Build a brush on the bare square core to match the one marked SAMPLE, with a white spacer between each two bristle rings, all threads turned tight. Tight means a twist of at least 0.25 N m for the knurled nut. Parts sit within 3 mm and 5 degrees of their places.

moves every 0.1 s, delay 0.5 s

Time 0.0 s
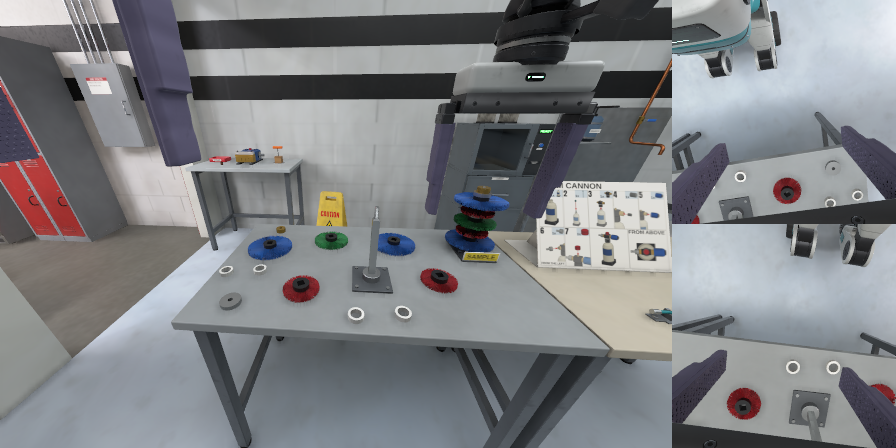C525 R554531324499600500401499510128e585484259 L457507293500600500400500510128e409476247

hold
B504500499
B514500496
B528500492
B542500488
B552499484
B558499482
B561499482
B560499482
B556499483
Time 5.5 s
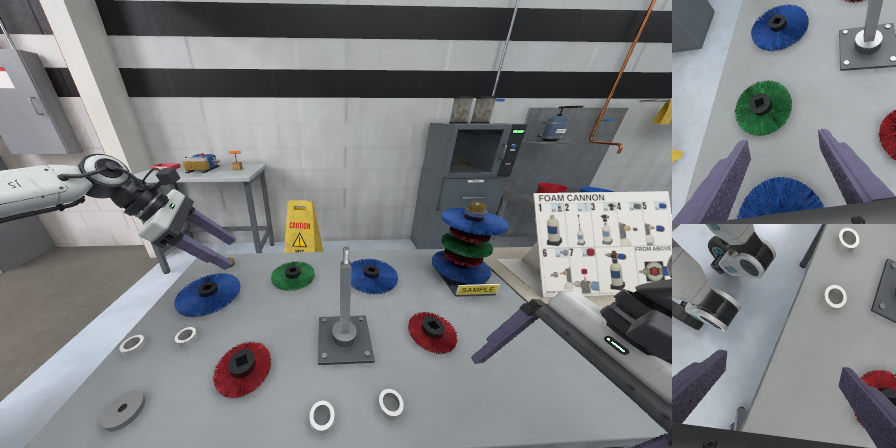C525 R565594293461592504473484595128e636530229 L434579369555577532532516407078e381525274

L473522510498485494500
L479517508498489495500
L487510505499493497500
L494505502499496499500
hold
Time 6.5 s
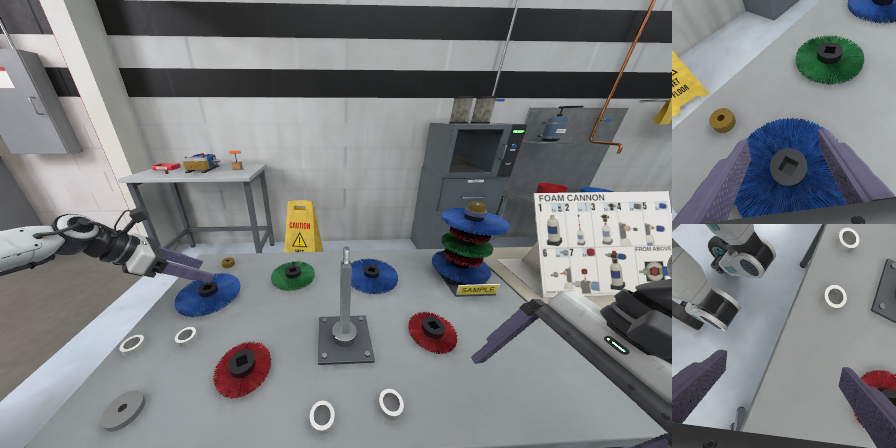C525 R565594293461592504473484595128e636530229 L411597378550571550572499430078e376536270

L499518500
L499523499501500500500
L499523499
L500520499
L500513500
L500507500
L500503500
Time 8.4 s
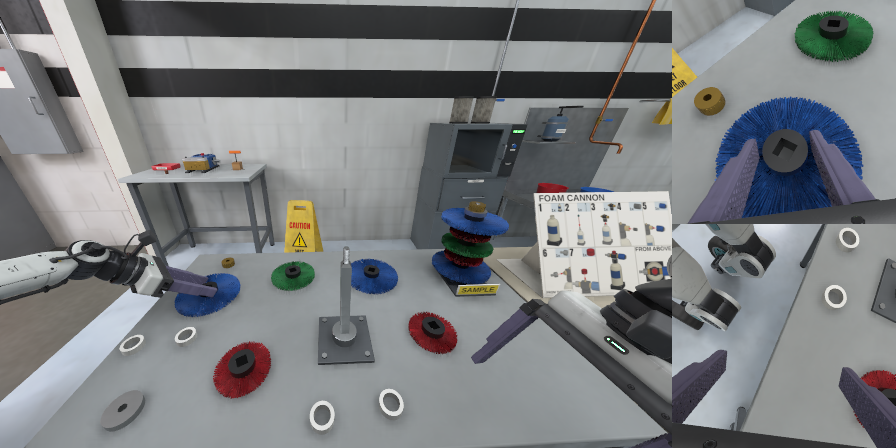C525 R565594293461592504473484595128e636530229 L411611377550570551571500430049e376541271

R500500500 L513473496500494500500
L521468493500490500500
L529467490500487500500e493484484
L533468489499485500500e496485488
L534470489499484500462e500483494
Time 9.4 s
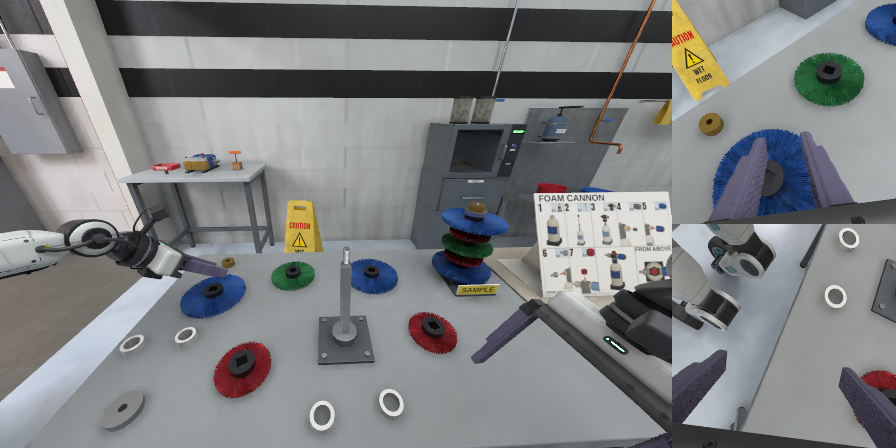C525 R565594293461592504473484595128e636530229 L425591373536571561586501449039e372532263

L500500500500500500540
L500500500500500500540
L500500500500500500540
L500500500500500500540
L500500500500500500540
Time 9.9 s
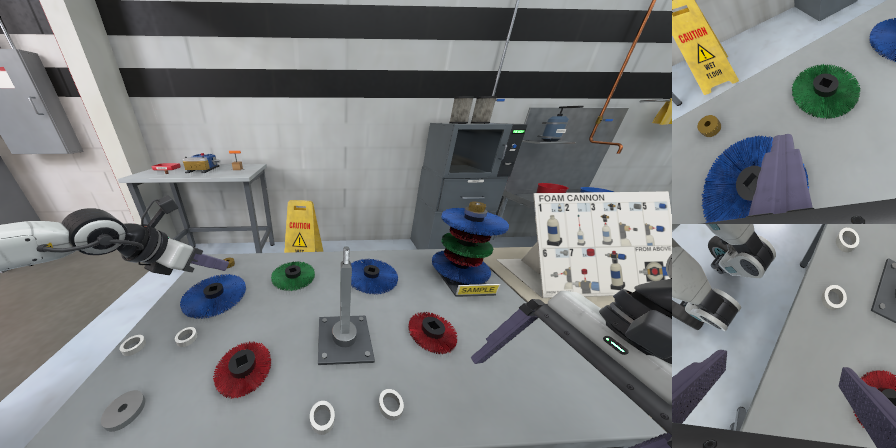C525 R565594293461592504473484595128e636530229 L429588371532571563589500454000e373529263

L500500500500500500527
hold
hold
hold
hold
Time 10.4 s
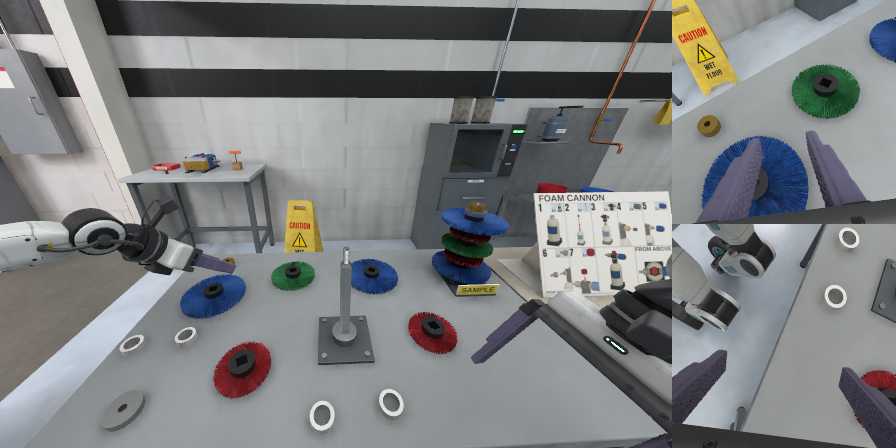C525 R565594293461592504473484595128e636530229 L429588371532571563589500454061e373529263

L493504502
L485510505500501500500e497510498
L476516508500502500500e497514499
L471520510500502500500
L475517509500502499500
L482511507
L490505504
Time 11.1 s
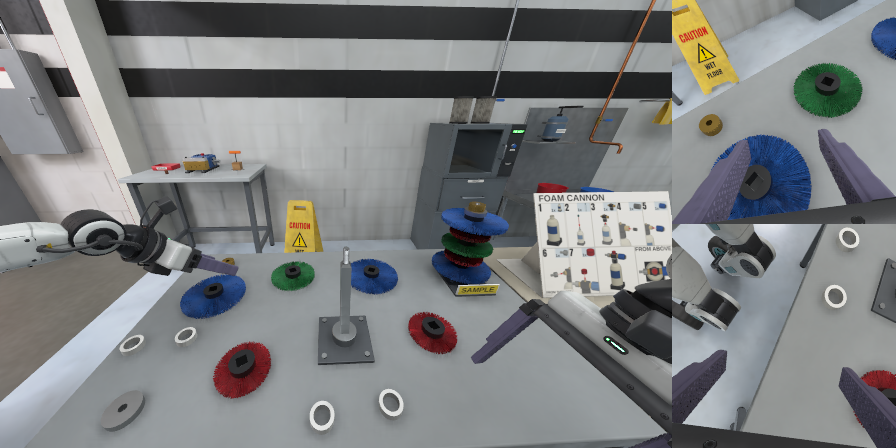C525 R565594293461592504473484595128e636530229 L427589372532571563589501454078e372530263

hold
hold
hold
L500505500
L500512500
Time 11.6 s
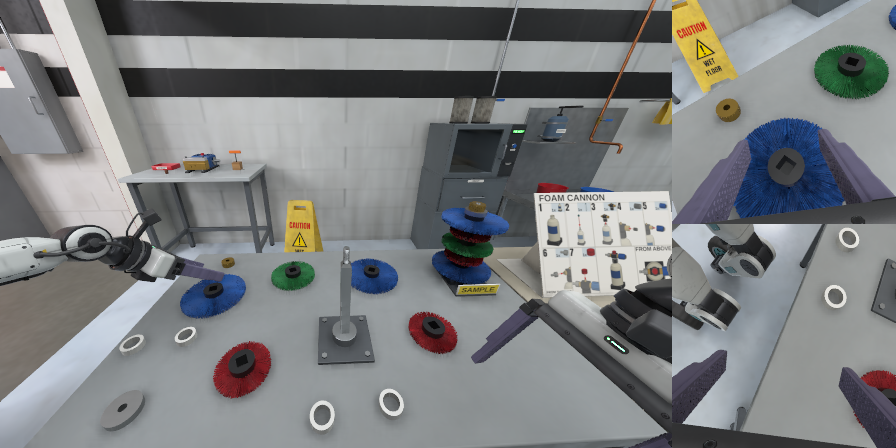C525 R565594293461592504473484595128e636530229 L415597376535571562587499451078e372536263

L500519499500501501500
L500523499
L500523500
L500520500
L500514500
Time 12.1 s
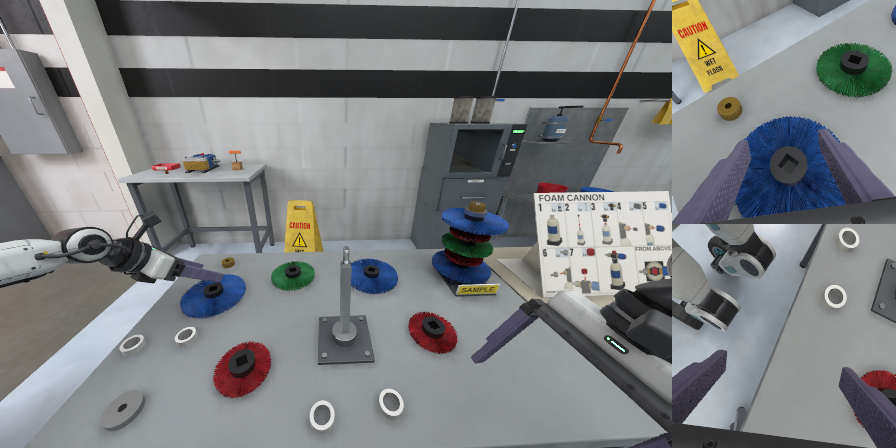C525 R565594293461592504473484595128e636530229 L415599376535571562587500451078e372536264

L500508500
hold
hold
hold
L500500500500500500460
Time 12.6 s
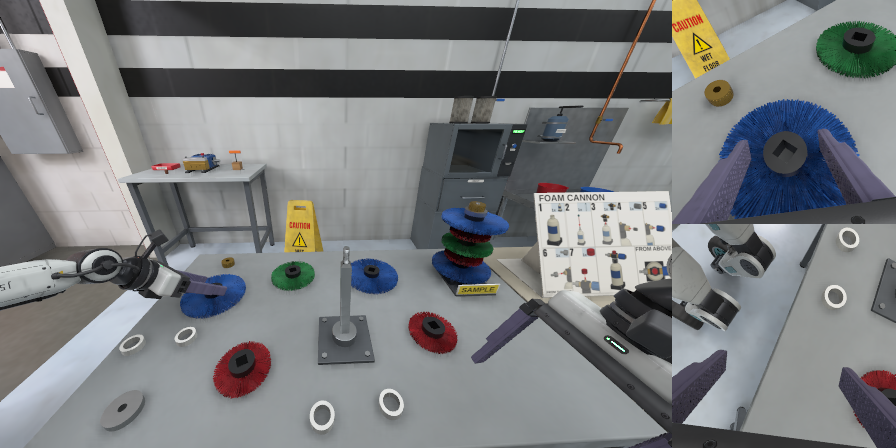C525 R565594293461592504473484595128e636530229 L415610376535571562587500451078e373539265

L500500500500500500460
L500500500500500500460
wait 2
L500500500500500500460
L500500500500500500490
L500500500500500500490
L501497499500500500490
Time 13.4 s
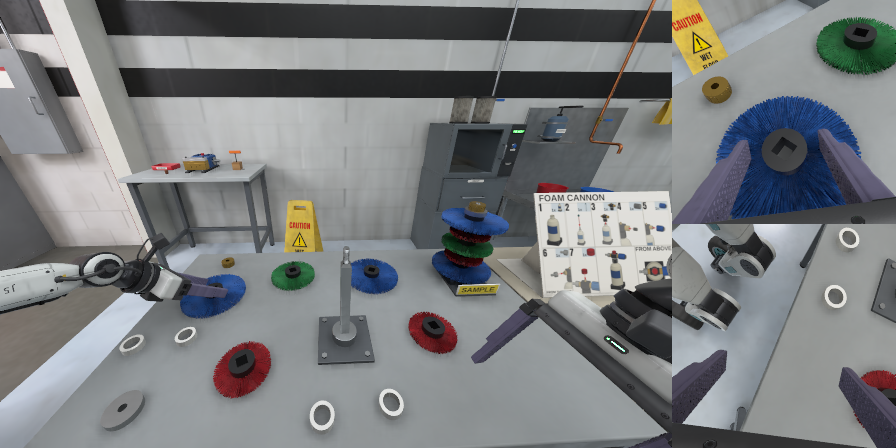C525 R565594293461592504473484595128e636530229 L415611376535571562587501451061e373539266

L501491499
L506481498
L514471495500501500500
L523466492500502500500
L531465489500503500500
L536465487500504500500
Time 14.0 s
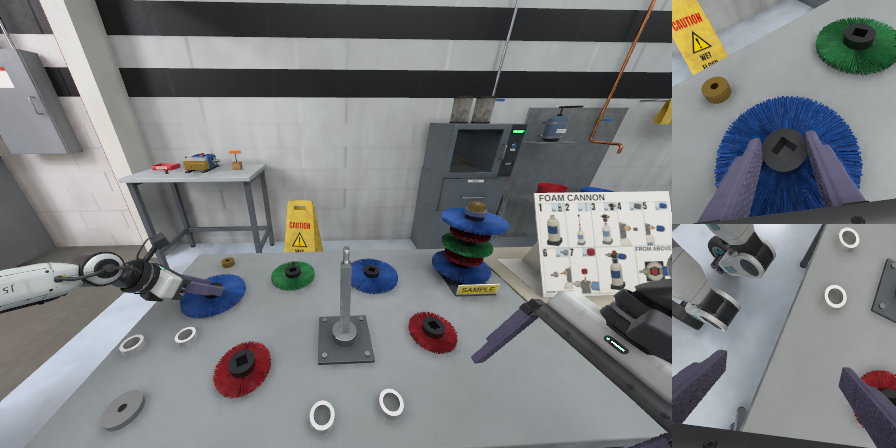C525 R565594293461592504473484595128e636530229 L415610376535571561587500451049e373539266

L538464486500504500500
L538464486500504500500
L538465486500504500500
L538465486500504499500
L537465486500504499500
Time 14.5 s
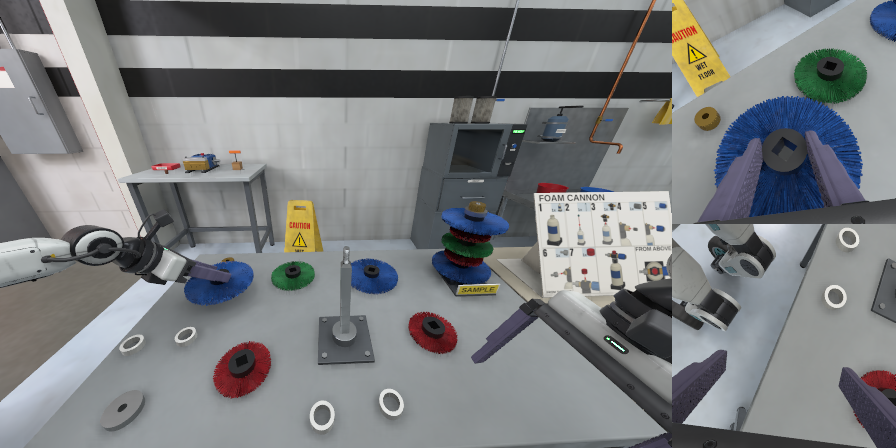C525 R565594293461592504473484595128e636530229 L426594372536571561585501448049e372535263

L538465486500504500500
L538465487500503500500
L538465487500503500500e513478510
L537465486500504499500e515477509
L537465486500504499500
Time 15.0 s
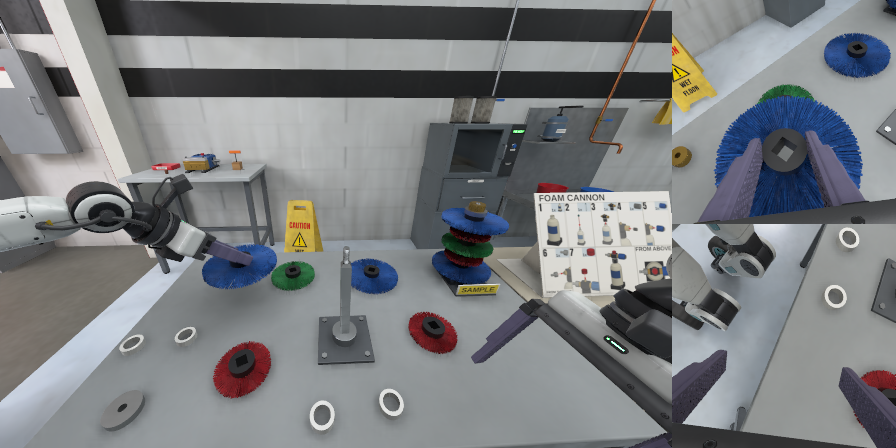C525 R565594293461592504473484595128e636530229 L447575364540571558582501442049e374528265

L538466486500504500500
L540471485500504500500
L543479484500504500500
L545488483500504500500e523479510
L548494482500503499500
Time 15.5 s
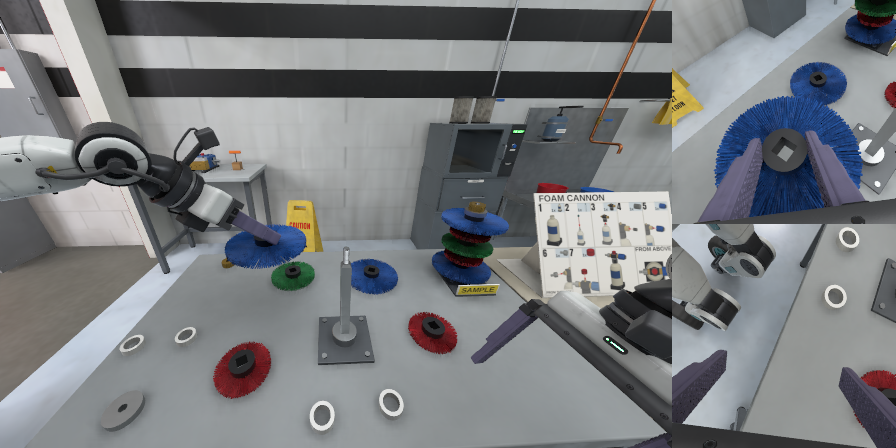C525 R565594293461592504473484595128e636530229 L467556356544571555578500437049e380518270

L546499483500503499500
L541503485500503500500
L531504488500503500500
L518504493
L508503497500501499500
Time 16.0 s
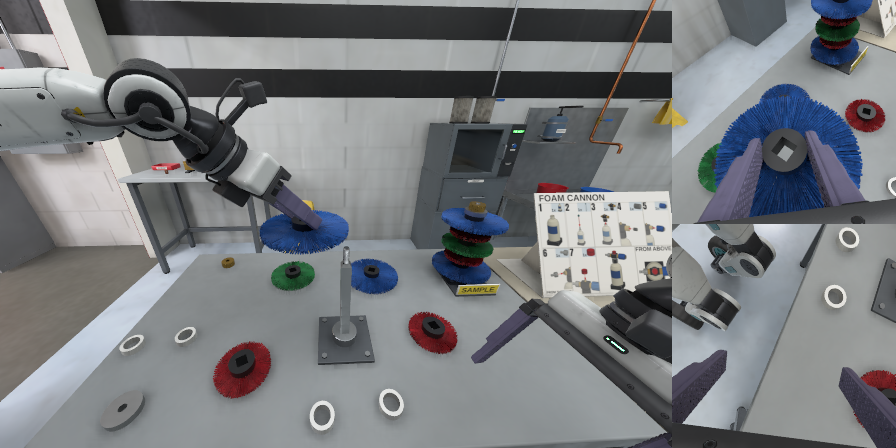C525 R565594293461592504473484595128e636530229 L490544347547571552573501432049e392506276

hold
hold
hold
L500502499
L499506499
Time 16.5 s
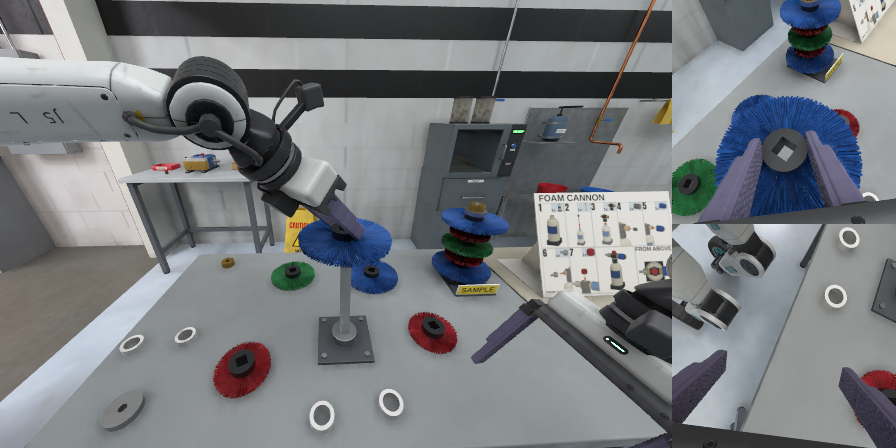C525 R565594293461592504473484595128e636530229 L507546341549571550571501429049e403500281

L499511499
L499515499
L500518499e499502501
L500519500e499502501
L500517500
L499516500
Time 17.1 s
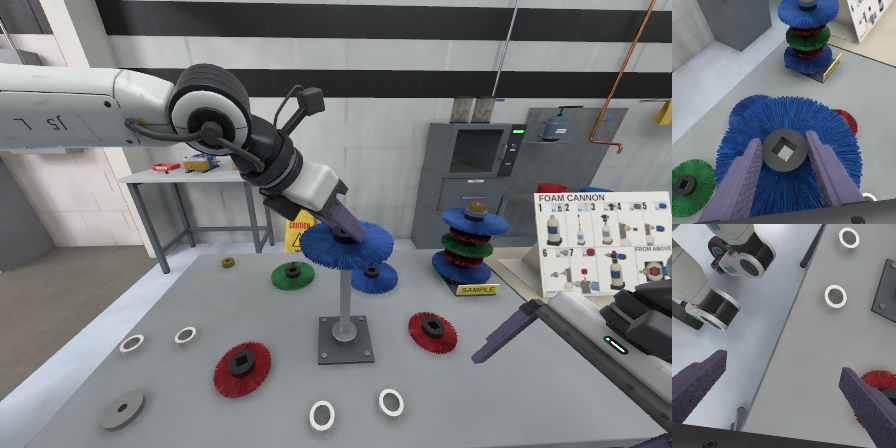C525 R565594293461592504473484595128e636530229 L507547341550571550570500429049e403501281

L500510500
L500505500
hold
hold
hold
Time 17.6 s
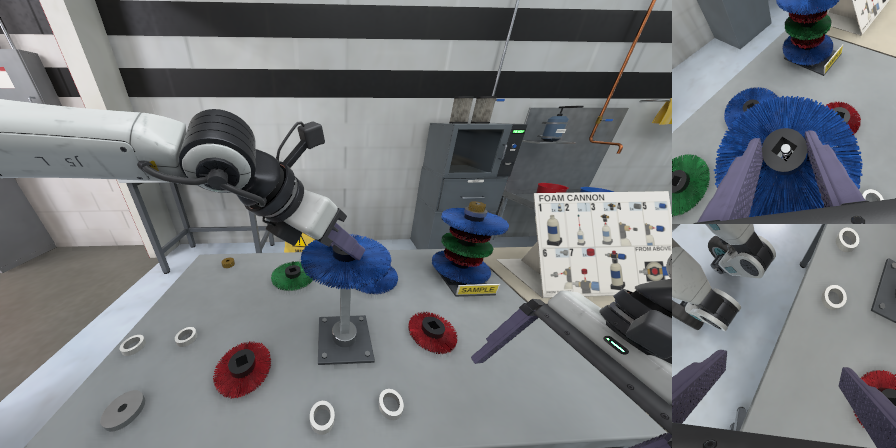C525 R565594293461592504473484595128e636530229 L507557340550571550570500429049e403503282

L499506501
L499514501
L499525501
L499532501
L499538501e503511509
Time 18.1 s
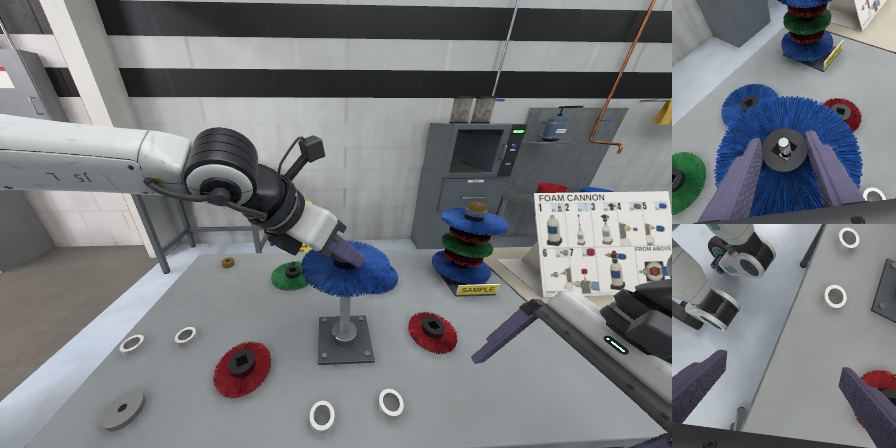C525 R565594293461592504473484595128e636530229 L507560340550571549570500429049e403504283

L499541501e503513510
L499541501e503517512
L499542502e503521513
L499541502e503524513
L499540502e503525512
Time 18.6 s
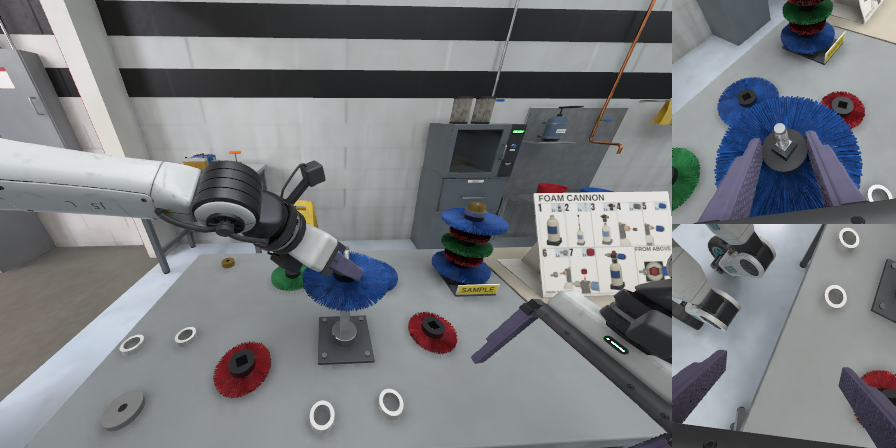C525 R565594293461592504473484595128e636530229 L507569340550571550570500429049e403507285

L499534502e502523510
L499527502e501520507
L499517502e500512504
L499509502
L499503502
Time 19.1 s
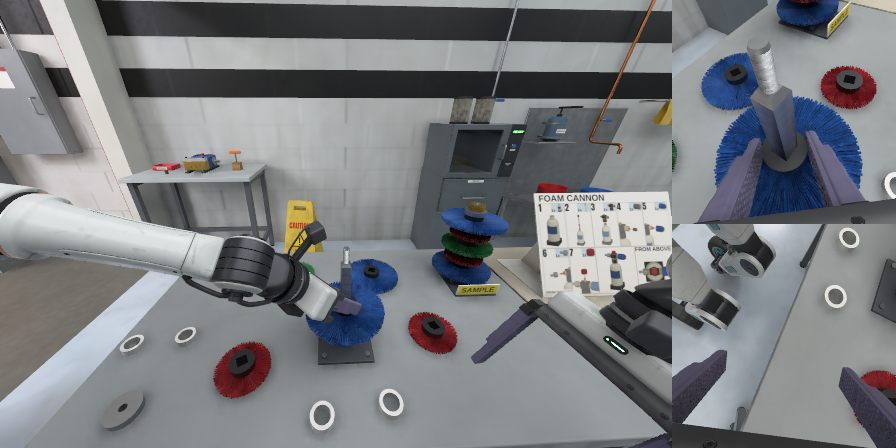C525 R565594293461592504473484595128e636530229 L507591340550571549570500429049e405517292

hold
hold
R500500500500500500460 L499501502500500500529
R500500500500500500460
R500500500500500500460
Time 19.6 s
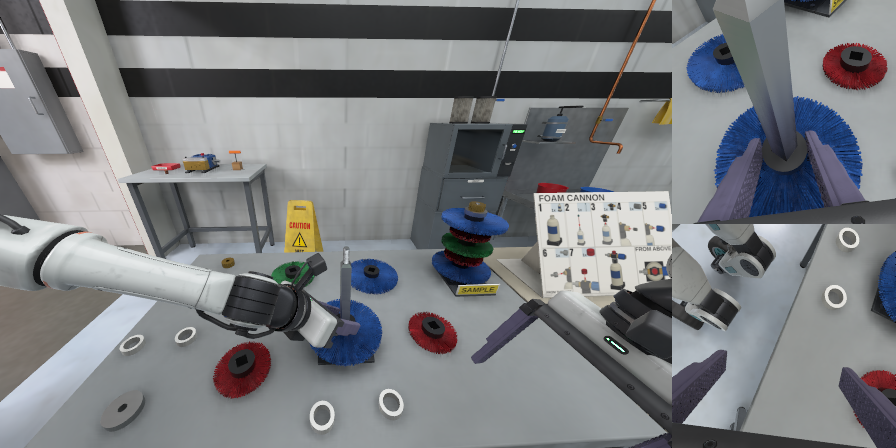C525 R565594293461592504473484595128e636530229 L507604340550571549570500429049e406526295

R500500501500500500460
R500500501500500500472
R500500500
hold
hold
R496501500500501500500 L498499498
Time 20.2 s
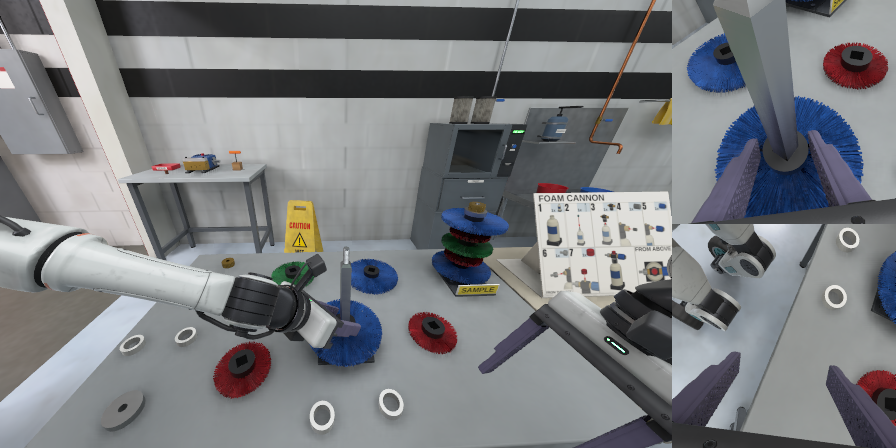C525 R565594293461592504473484595088e636530229 L507604341550571549570500429066e405526295

R488501501499503501500e499501507 L495497494
R477502503499507503500 L488494489
R465503504498511504500 L480491483500501501500
R456504505498514504500 L472490481499502502500e476488479
R452504506498515505500 L466492482497503504500e473484474
R451505506497515506500 L460495485495505507500e469492471
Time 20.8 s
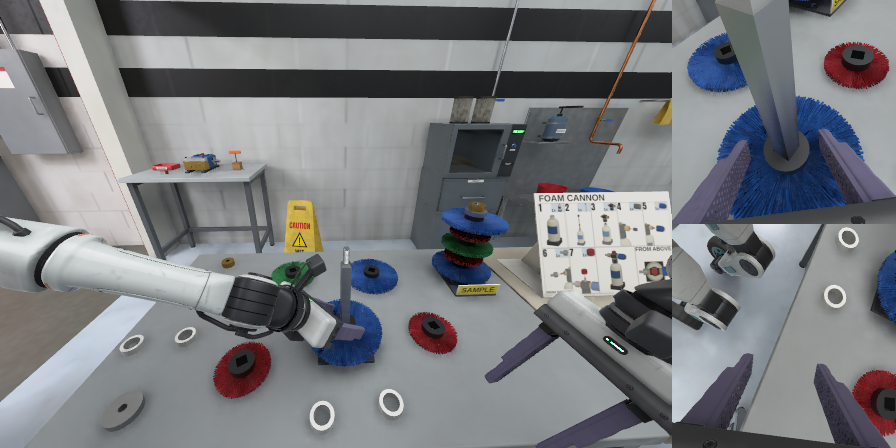C525 R564594293461592505473484595070e636530229 L507604340550571549570500429078e405526295

R450504506497516506500 L455498488493507509500e466503469
R449504506498516506500 L452499490492508509500e468511469
R450505506498516506500 L451499491492508510500e472514471
R451505507498516506500 L452499490492508510500
R451504507498515506500 L454499491492507510500
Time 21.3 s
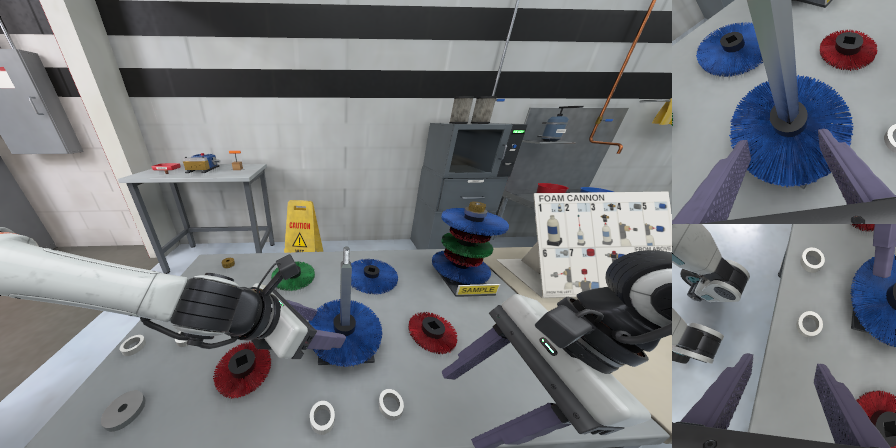C525 R545596295456589510495487599070e632526241 L495599332549573547568501427078e393521286

R451503506498515506500e457484534 L462499492493506508500
R453503506498515506500e457490531 L473500494495505506500
R461503506499512505500e465498525 L484500497
R473502505499509504500 L493500499499501502500
R485500503500505502500
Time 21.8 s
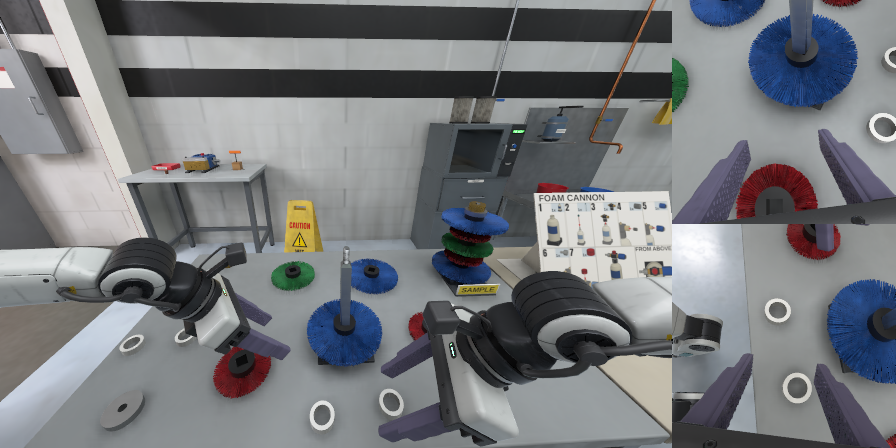C525 R518598299452586519525493597070e617515261 L469598326541586531557502418078e377526269

R494500502500502501500
hold
hold
hold
R500505500
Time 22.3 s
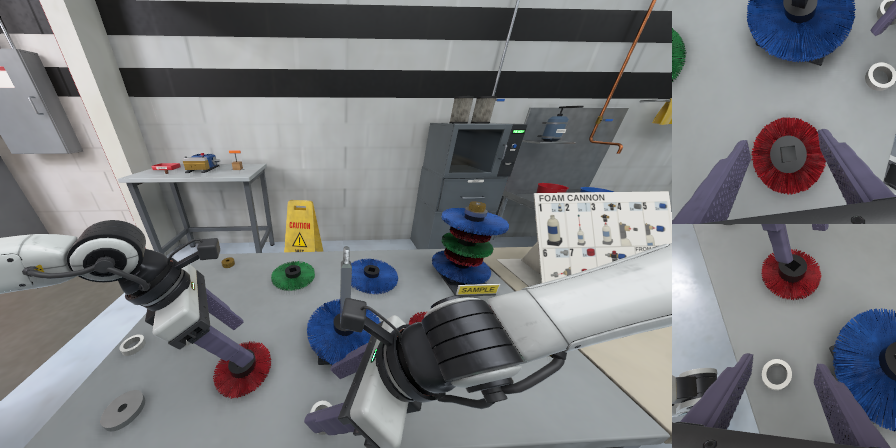C525 R496600302450582527547500588070e597512276 L456598324535591521551500414078e373528264

R500511499
R500519499
R500524499501500500500e497517509
R500523500
R500519499
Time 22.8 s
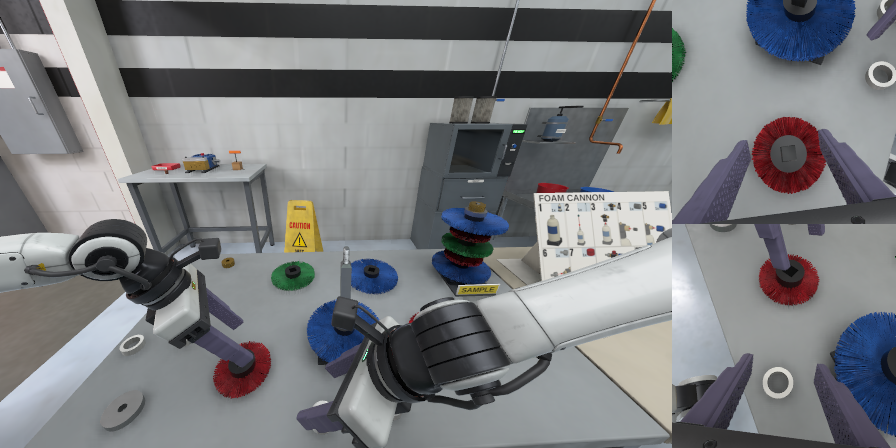C525 R494600302450582528549500587070e595512278 L456598324535591521551500414078e374528264

R500513500
R500508500
hold
hold
hold
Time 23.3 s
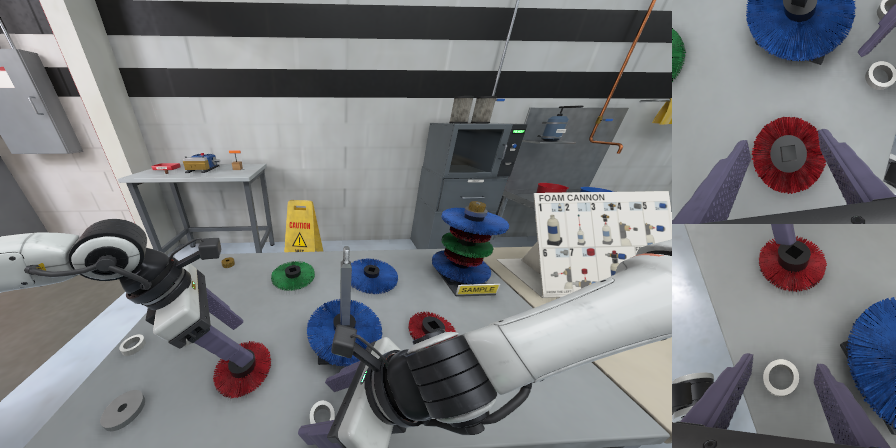C525 R494612302450582528549500587070e594522282 L456598324535591521551500414078e374528264

R500500500500500500460
R500500500500500500460
R500500500500500500460
hold
R500500500500500500460
R500500500500500500460
R500500500500500500490
R500500500500500500490
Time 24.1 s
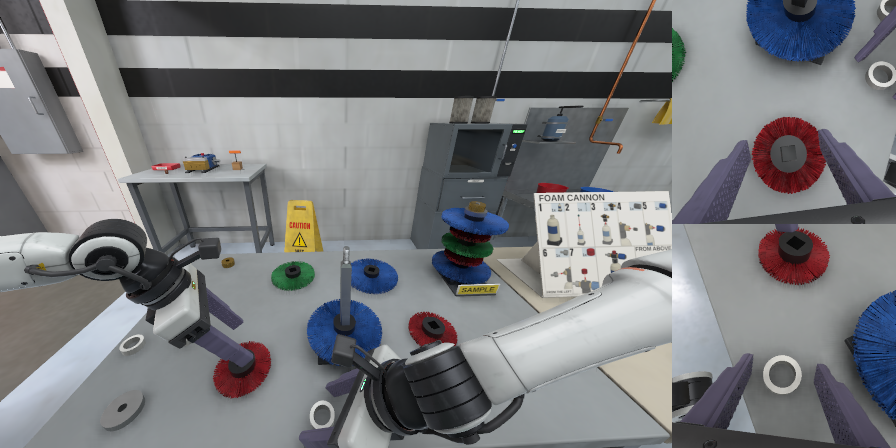C525 R494614302450582528549500587070e594524283 L456598324535591521551500414078e374528264

R500496500500500500490
R500490501500501500500
R501479504500503500500
R503467509500506500500e500471489
R504458515500510500500e499466486
R505452520500513500500e499466483
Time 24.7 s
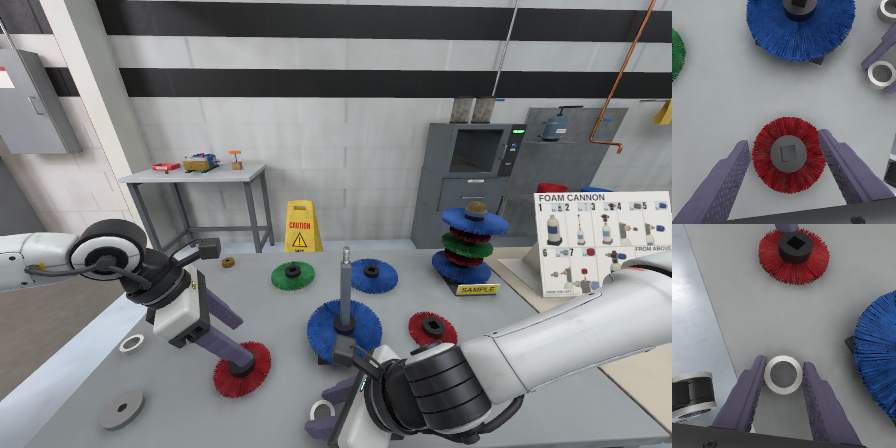C525 R494614302450582528549500587041e594524283 L456598324535591521551500414078e374528264

R507451523500515499500
R507450523500516499500
R506450523500516500500
R506450524500516500500
R507451524500516500500e491478487
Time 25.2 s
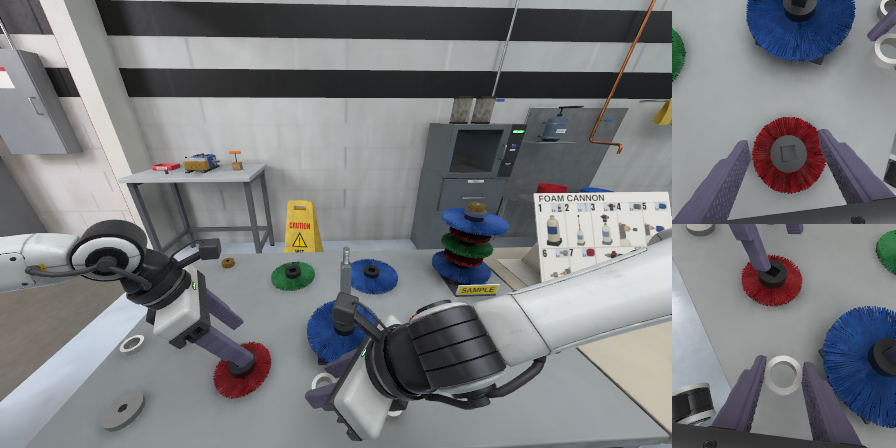C525 R496598307453582534559500581041e595513278 L456598324535591521551500414078e374528264

R507451523501516500500e489478487
R508453525501516500500e487482490
R508458528500516500500
R509468531500514500500
R509483532501513499500
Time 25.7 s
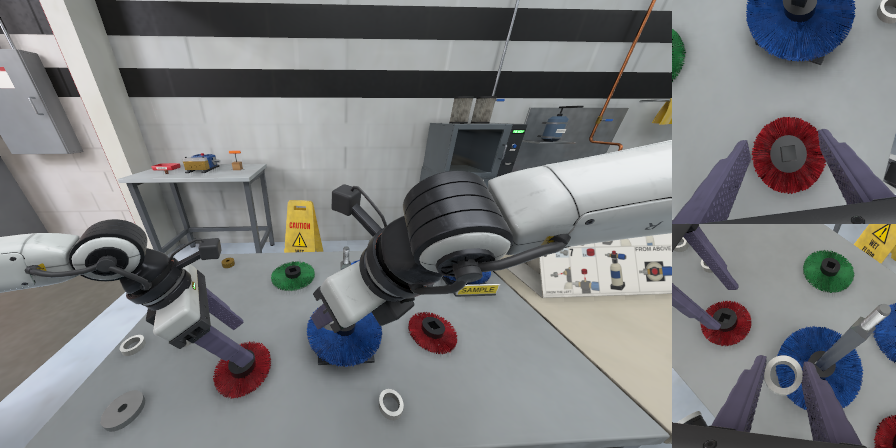C525 R499570319466582546580500560041e594499270 L456598324535591521551500414078e373528264

R508495528501510499500
R505501519501506500500
R503503510501503500500
hold
hold
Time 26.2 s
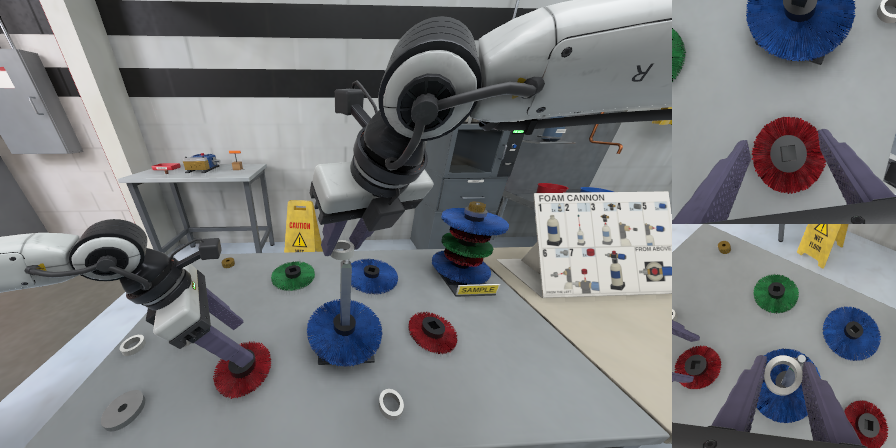C525 R505548336481582554594500533041e585491267 L456598324535591521551501414078e374528264

hold
R501500500
R501501500
R500504500
R500511499 L500503500
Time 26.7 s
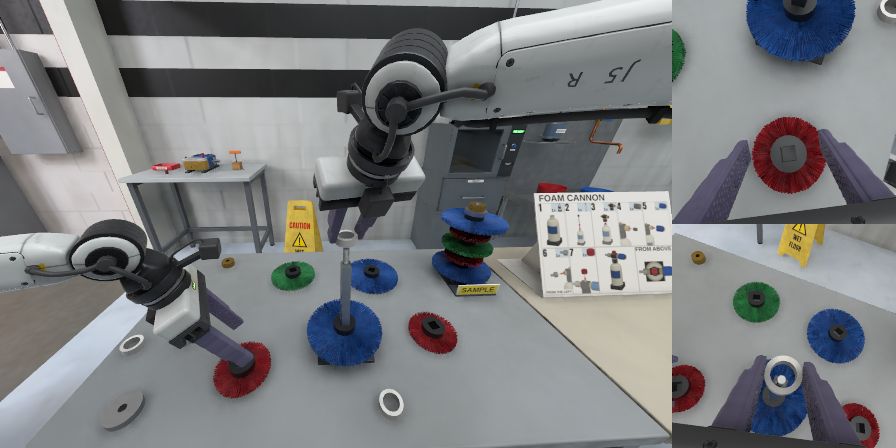C525 R506549341485582555596499527041e582491269 L456598324535591521551500414078e374528264

R500518499 L500507500
R500523500 L499514499
R500528500e500504504 L499521499
R500533500 L500524499
R500539500 L500522499
R500544500 L500516499e499511502
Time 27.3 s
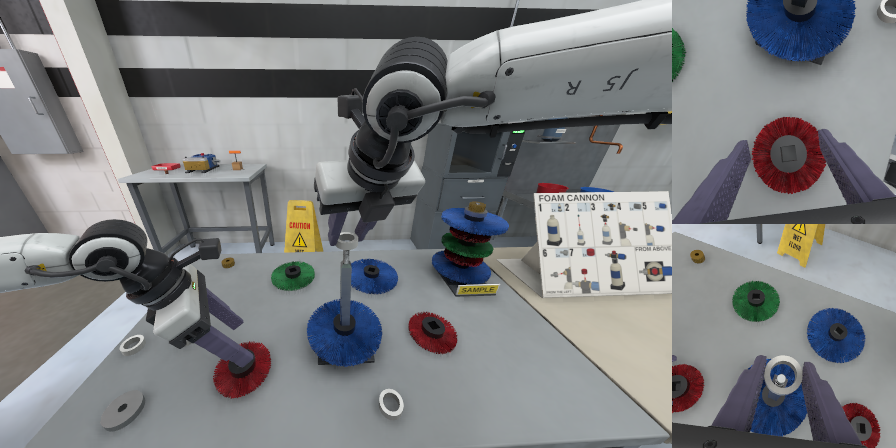C525 R506551341485582555596499527041e583492269 L456599324535591521551500414078e374528264

R500548500 L500510500e499508501
R500549500 L499505500
R500549500
R500542499e492516513 L500500500499500500500
R500535499e493513510
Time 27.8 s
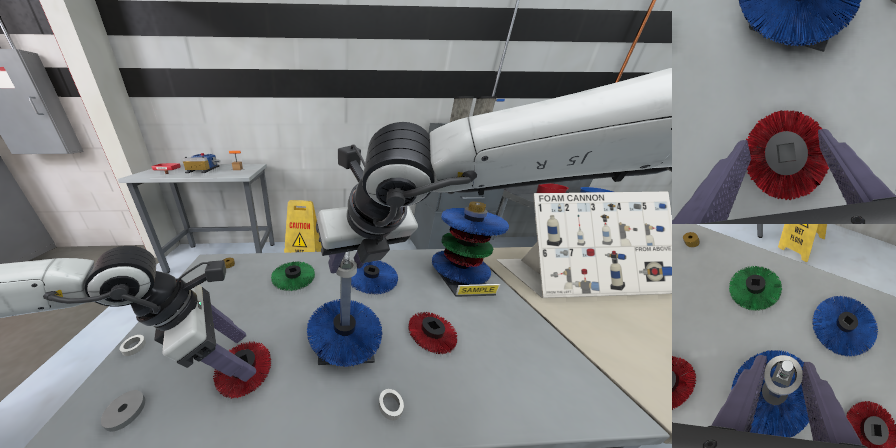C525 R506568341485582555596499527041e582495272 L456609323535591521551500414078e374531266

R500524500
R500513500
R500505500
hold
hold
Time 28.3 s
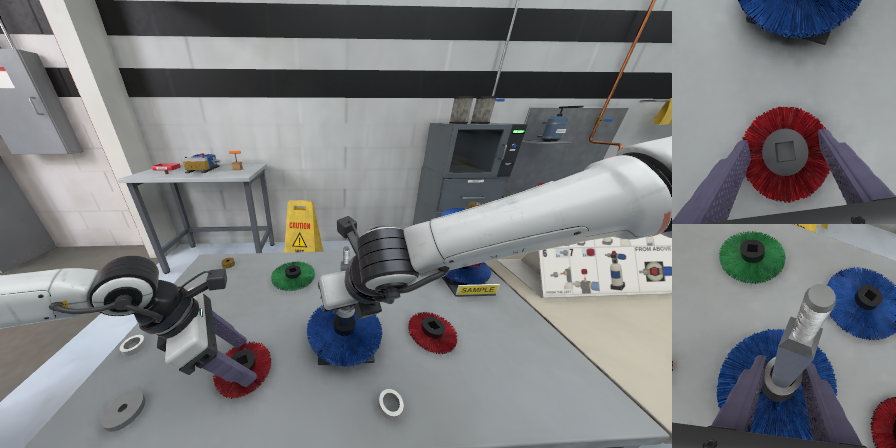C525 R506595341485582555596499527041e578505281 L456612323535591520551500414078e374533266

R500502499499500500529 L500500500500500500460
L500500500500500500460
L500500500500500500460
L500500500500500500460
L500500500500500500460
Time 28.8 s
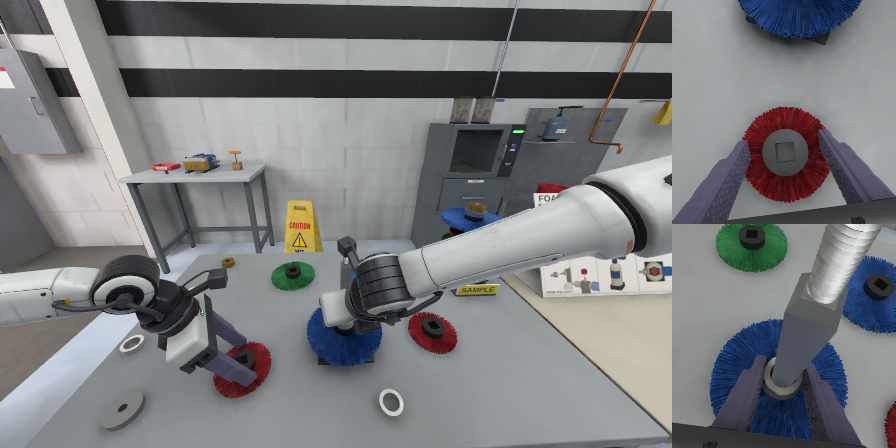C525 R506600341485582556596499527041e577507282 L456612323535591520551500414078e374533266

R500499500500500500500 L500500500500500500490
L500499500500500500490
R501497495 L501494500500500500490
R504495488 L502486501
R508490479 L505475501500502500500
R512487472499499500500e515484486 L510465503500504500500
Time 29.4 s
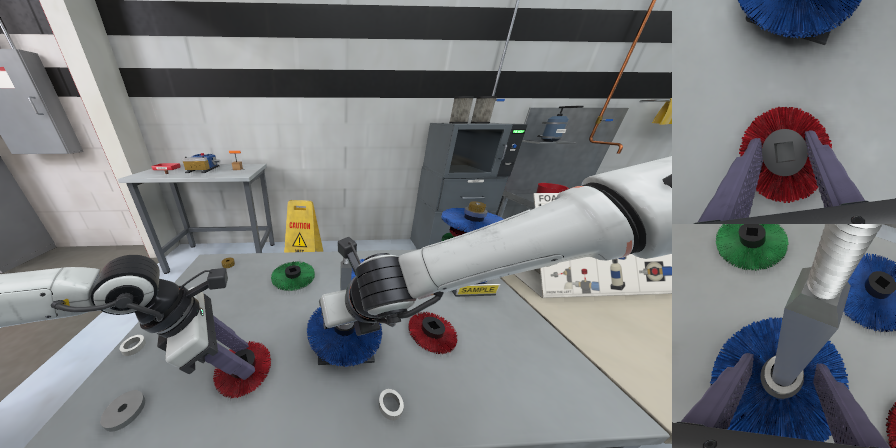C525 R506601341485582555596500527070e577508282 L456612323535591520551500414049e374533266

R519484470498497499500 L516458505500506500500
R526481470496495498500 L519456506500507500500
R532480472495494498500 L521455506500508500500
R535479473494492498500 L522455506500508500500e517478514
R538478474493491497500 L522455507500508500500e519476513
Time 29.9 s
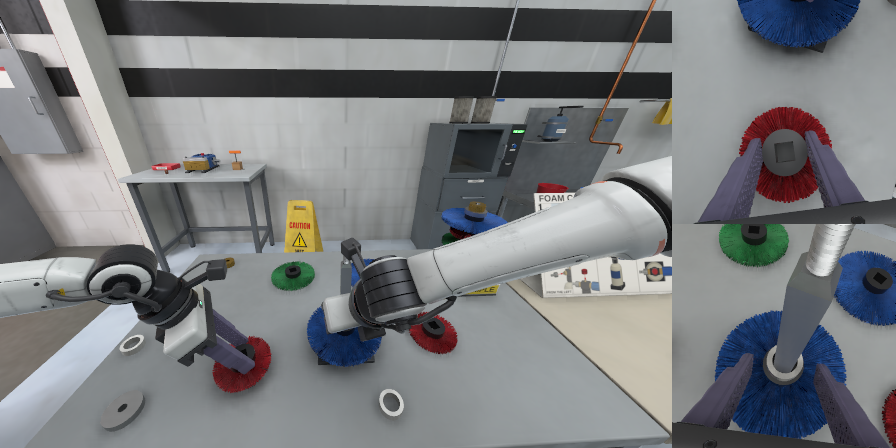C525 R508598335485582555596500527070e580505280 L457606323535591520550500414049e374532266

R538478474493492497500 L522455507500508500500
R535479474493492497500 L521455506501508500500
R532481476494492498500 L521455506501508500500
R525485482495494498500e524509474 L521455507500507499500
R517491488496496498500e513504483 L523457507500507499500
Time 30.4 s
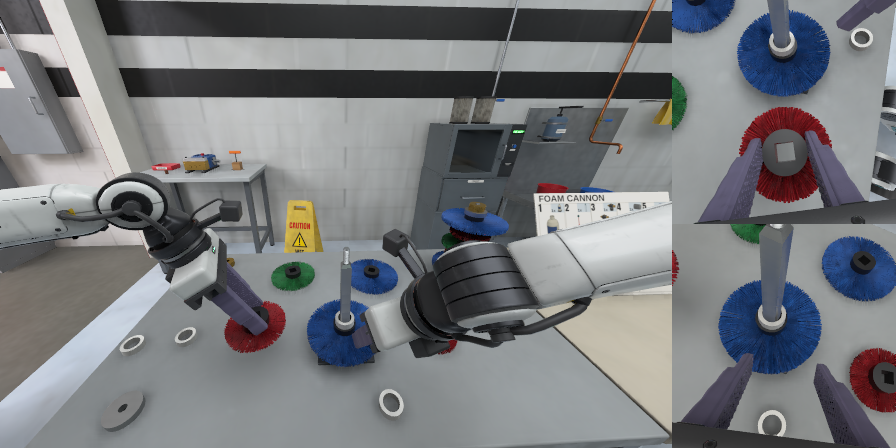C525 R522588320481585549593499537070e599498265 L467582326537592515538500408049e381522273

R508496495 L526465509500508500500
R503499499 L531473510500508500500
L538484513500508500500
R500500500 L542493514501507500500e542492518
L541500513501506500500e539495515
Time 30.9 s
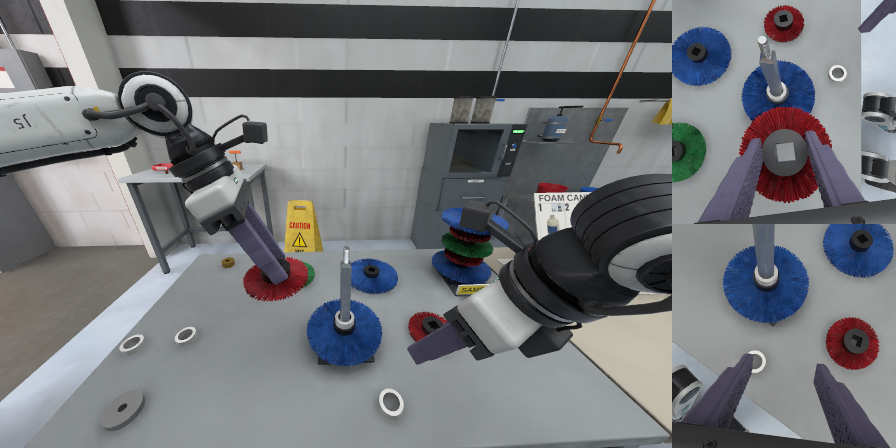C525 R539577307478590537587500550070e619503246 L479557330539591510524500403049e393511280

L535503512501505499500e533500512
L523505508501504499500
L512505505
hold
hold
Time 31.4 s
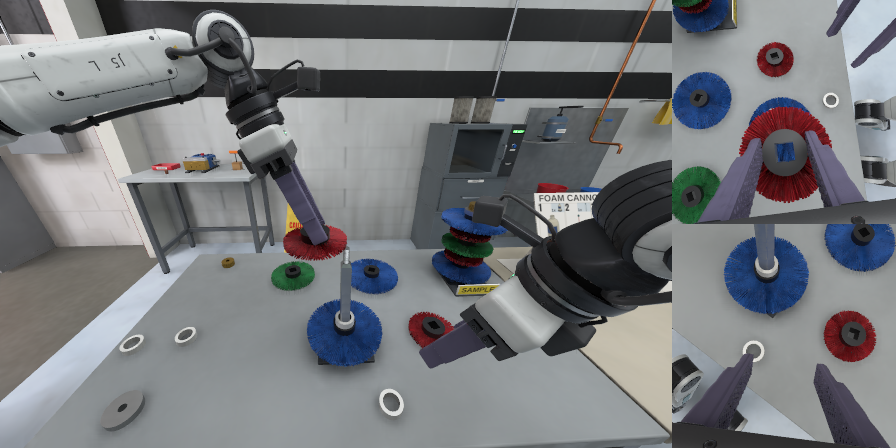C525 R542576305479591535586500551070e620503244 L497545336540592503509499400049e414504289

hold
L500503500
L500507500
L500513500
L500518499
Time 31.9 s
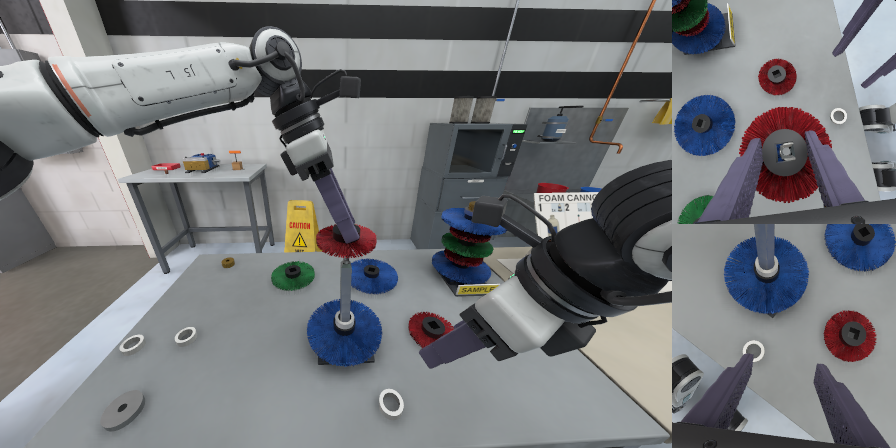C525 R542576305479591535586500551070e620503245 L508546339540591502503500400049e425505293

L500524499
L500528500
L500533500
L500538500
L500542500e494514505
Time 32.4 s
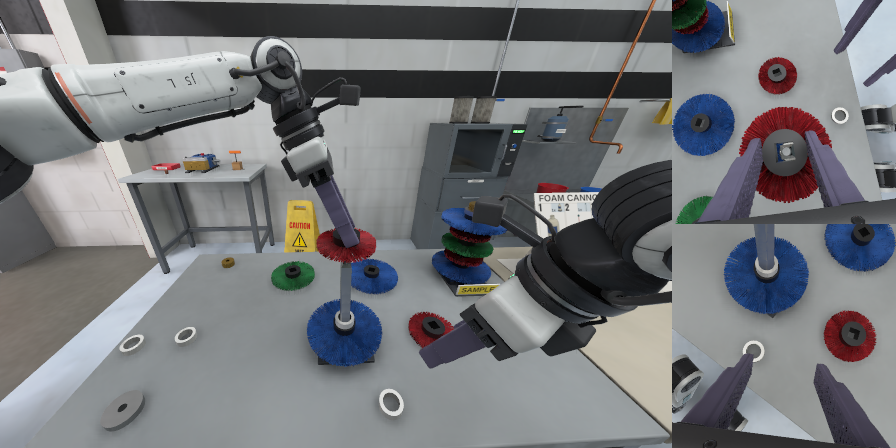C525 R542576305479591535586500551070e620503245 L508549339540591502504500400049e423506294

L500545500e495515505
L500546500e495517505
L500544500
L500536499
L500527499
